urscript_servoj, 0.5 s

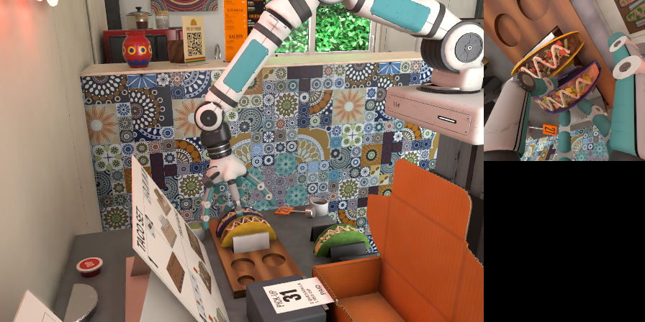R joints 9 59 84 7 51 77, 602 -58 909, -21 12 -97, -2 -99 -12, 40, tips 0 -28 147, 89 -29 145, 16 22 146, -16 23 147, -89 -29 145. Torso joints 832. Base. Camera 819 860 1360, -23 -92 -32, -97 25 -2
servoj([0.1503, 1.0224, 1.4601, 0.1179, 0.8905, 1.3446])
rq_move(191)
set_thumb([0.000, -0.028, 0.147])
set_index([0.089, -0.029, 0.145])
set_middle([0.016, 0.022, 0.146])
set_ring([-0.016, 0.023, 0.147])
set_little([-0.089, -0.029, 0.145])
set_torso([0.832])
set_base([0.000, 0.000, 0.0000])

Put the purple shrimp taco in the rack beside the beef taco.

servoj([0.1517, 1.0114, 1.4598, 0.1166, 0.9019, 1.3452])
rq_move(183)
set_thumb([0.000, -0.030, 0.146])
set_index([0.091, -0.029, 0.144])
set_middle([0.018, 0.024, 0.146])
set_ring([-0.018, 0.024, 0.147])
set_little([-0.091, -0.030, 0.144])
set_base([0.000, 0.000, -0.0001])
